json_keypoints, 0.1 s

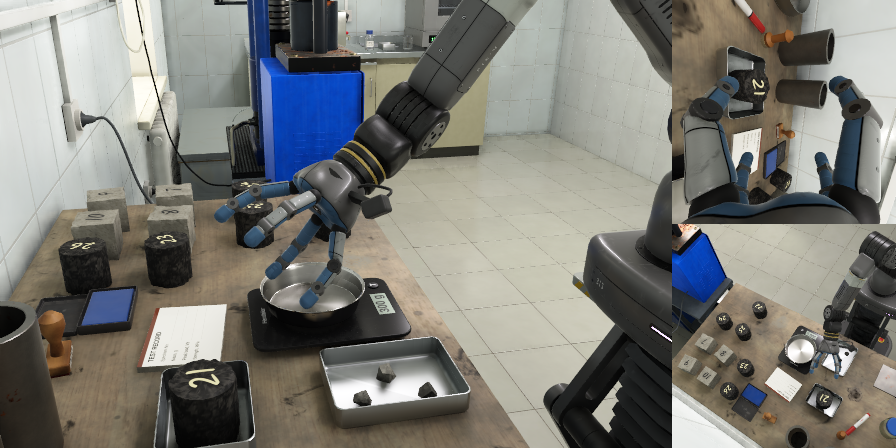R 544 -27 193, 78 29 -55, 59 -62 52, 120, tips 0 -67 123, 67 0 123, 0 67 123, -67 0 123. Camera 585 565 475, -18 -91 -38, -98 19 0
{"arm": {"points": [449.9, -62.5, 259.1, 502.6, 15.7, 157.2, 585.4, -70.6, 229.7], "thumb": [0.0, -66.7, 122.8], "index": [66.6, 0.0, 123.4], "middle": [0.0, 66.6, 123.4], "ring": [-66.6, 0.0, 123.4]}}

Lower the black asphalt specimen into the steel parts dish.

{"arm": {"points": [477.8, -36.6, 235.6, 526.8, 34.7, 127.0, 613.0, -43.5, 204.5], "index": [66.3, 0.0, 122.7], "middle": [0.0, 66.3, 122.7], "ring": [-66.3, 0.0, 122.7]}}
